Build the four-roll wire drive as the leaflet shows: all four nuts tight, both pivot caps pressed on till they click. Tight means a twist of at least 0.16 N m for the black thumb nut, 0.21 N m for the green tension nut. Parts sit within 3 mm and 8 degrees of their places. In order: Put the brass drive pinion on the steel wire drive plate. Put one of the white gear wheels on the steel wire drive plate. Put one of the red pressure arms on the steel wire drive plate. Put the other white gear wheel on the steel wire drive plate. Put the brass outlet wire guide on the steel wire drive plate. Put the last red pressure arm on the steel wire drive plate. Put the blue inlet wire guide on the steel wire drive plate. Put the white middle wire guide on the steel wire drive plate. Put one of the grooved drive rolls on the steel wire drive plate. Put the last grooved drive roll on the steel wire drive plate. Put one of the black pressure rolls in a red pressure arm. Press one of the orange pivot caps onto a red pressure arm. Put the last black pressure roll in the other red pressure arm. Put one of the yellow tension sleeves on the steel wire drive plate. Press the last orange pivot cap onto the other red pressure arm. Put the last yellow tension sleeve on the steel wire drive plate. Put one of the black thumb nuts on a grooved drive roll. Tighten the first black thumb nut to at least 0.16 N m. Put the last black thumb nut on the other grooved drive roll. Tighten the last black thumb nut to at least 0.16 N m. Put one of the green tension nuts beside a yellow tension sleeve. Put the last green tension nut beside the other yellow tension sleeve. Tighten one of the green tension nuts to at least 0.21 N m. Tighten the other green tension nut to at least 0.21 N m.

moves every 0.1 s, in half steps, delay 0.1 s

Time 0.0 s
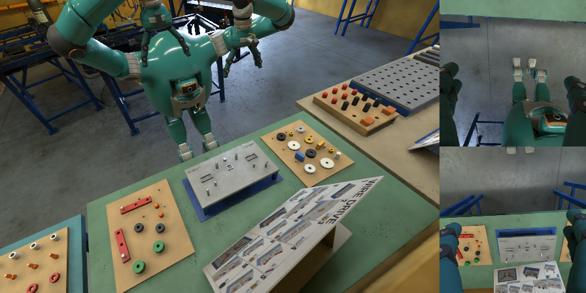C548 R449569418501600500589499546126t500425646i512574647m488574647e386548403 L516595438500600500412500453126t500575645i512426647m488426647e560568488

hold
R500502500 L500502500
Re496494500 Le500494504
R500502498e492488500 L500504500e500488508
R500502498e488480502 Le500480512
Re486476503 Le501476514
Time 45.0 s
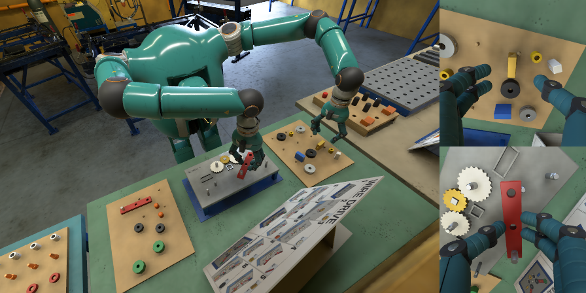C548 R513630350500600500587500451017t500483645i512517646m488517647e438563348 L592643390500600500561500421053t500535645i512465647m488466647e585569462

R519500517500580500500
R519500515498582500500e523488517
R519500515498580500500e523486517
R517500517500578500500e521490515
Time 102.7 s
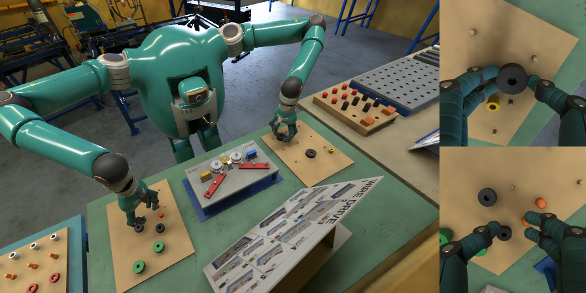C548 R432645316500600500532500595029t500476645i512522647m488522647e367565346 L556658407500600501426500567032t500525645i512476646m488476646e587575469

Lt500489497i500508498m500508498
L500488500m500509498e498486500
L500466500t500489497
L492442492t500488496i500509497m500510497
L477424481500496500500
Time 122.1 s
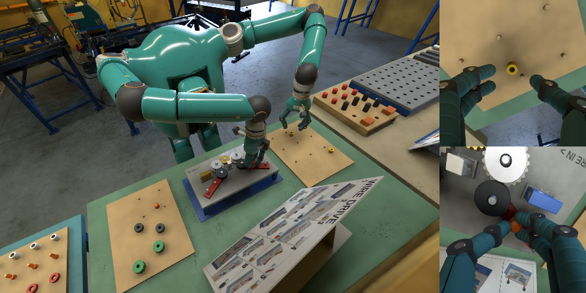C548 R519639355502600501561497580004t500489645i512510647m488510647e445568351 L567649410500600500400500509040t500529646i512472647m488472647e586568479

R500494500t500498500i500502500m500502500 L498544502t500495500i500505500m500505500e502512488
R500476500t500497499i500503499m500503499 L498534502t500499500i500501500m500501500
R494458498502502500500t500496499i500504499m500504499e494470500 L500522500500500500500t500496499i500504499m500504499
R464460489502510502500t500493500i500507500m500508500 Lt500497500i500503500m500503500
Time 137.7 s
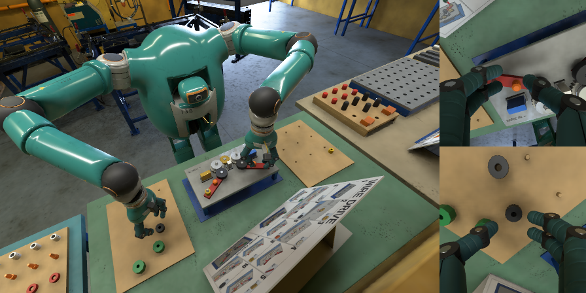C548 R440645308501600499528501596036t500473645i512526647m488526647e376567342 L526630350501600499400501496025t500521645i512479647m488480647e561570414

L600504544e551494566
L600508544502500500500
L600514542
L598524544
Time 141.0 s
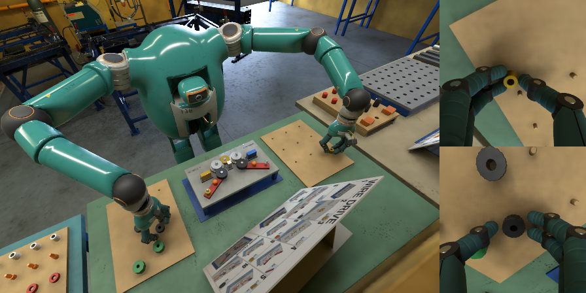C548 R440657308500600499528501596036t500473645i512526647m488526647e378573341 L601658384500600500400500496012t500515646i512485647m488486647e584581453

Lt500499500i500501500m500501500
Lt500496498i500503498m500504498
Lt500491496i500506497m500507497
Lt500489495i500508497m500509496
hold
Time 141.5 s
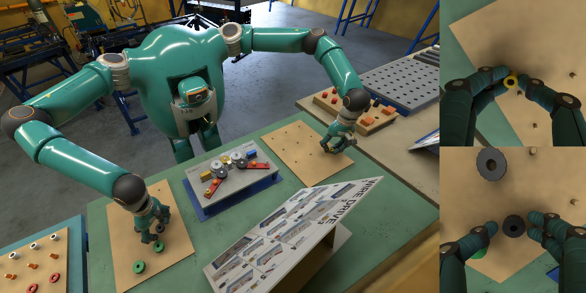C548 R440657308500600499528501596036t500473645i512526647m488526647e378573341 L601658384500600500400500496008t500513645i512487646m488488647e584581453

L500496500t500490496m500509497
L500478500i500508497
L498456498
L480436493500498498500
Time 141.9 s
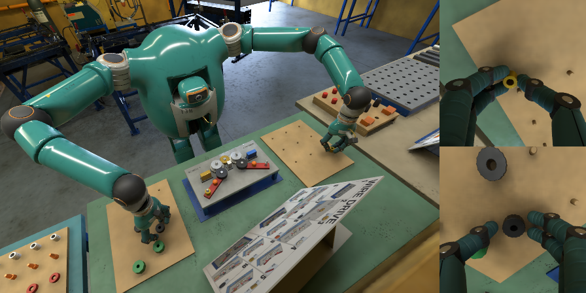C548 R440657308500600499528501596036t500473645i512526647m488526647e378573341 L601656384500600500400500496007t500512645i512488646m488488647e584580454

L457430484
R500500500502500500500 L433442473500496500500
L415462467502494500500
L406472464502492500500
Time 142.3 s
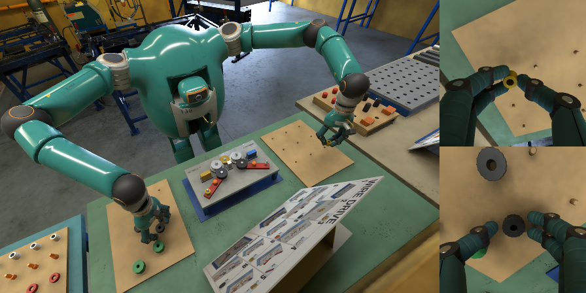C548 R440656308500600499528501596036t500473645i512526647m488526647e378573341 L592643380500600499400500494007t500512645i512488646m488488647e584574453

L406474464500492500500
R500500500 L406472464500494500500
L406472464500494500500e482484453
L404472464500494500500e478482449
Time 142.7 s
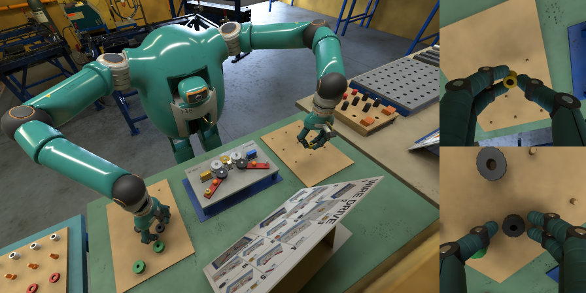C548 R440657308500600500528500596036t500473645i512526647m488526647e378573341 L570636372501600500401501488007t500512645i512488646m488488647e581572445

L404476464500494500500
L404478464500494500500
L404484464500492500500
L404492464500492500500
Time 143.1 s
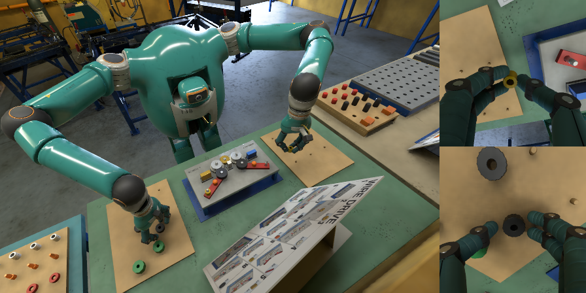C548 R440657308501600500528500596036t500473645i512526647m488526647e378573341 L549631364502600500401502484007t500512645i512488646m488488647e576569434

L411498466500494500500
L433506475500496500500
L459510486
L482508493
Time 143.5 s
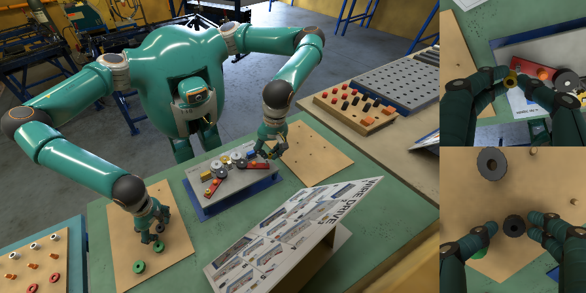C548 R440657308500600500528500596036t500473645i512526647m488526647e378573341 L532631357502600500402502479007t500512645i512488646m488488647e568569422

hold
hold
hold
L500508498
L500514496502498500500
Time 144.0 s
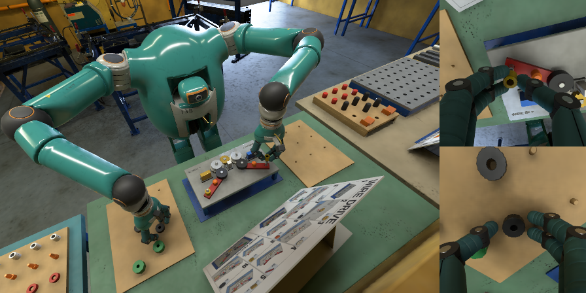C548 R440657308501600500528500596036t500473645i512526647m488526647e378573341 L531632357502600500402502479007t500512645i512488646m488488647e567570420

L502516498
L500512500
hold
L500502500
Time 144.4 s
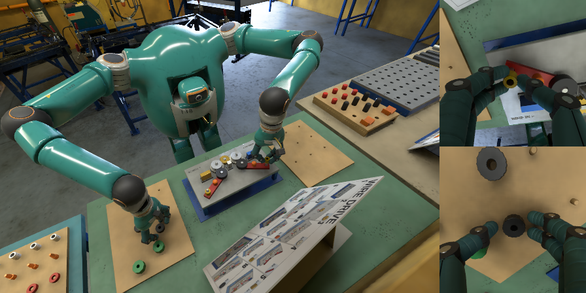C548 R440657308501600500528500596036t500473645i512526647m488526647e378573341 L531635356502600501402502479007t500512645i512488646m488488647e566571420

hold
hold
L500510500
L500522500
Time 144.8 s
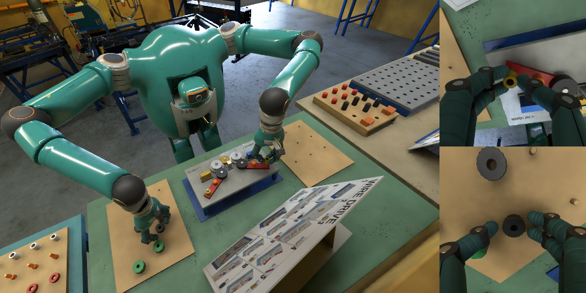C548 R440657308501600500528500596036t500473645i512526647m488526647e378573341 L531635356502600501402502479007t500512645i512488646m488488647e566572420

L498526500500502498500
L500522500
L500514500
hold
